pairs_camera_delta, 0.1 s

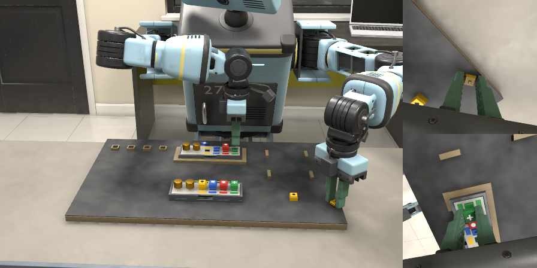R 92 12 1304, 1 90 43, -8 43 -90, 17. L 302 147 1100, 1 90 43, 52 36 -77, 20. Base. Camera 644, -1 -90 -43

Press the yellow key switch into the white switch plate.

R: position x=+0 y=+8 z=+4 rotation rx=+0.2 ry=-0.2 rz=-0.5 grip=-8 | L: position x=+0 y=+0 z=+0 grip=-14 | base forward=+0 left=+0 turn_left=+0.0
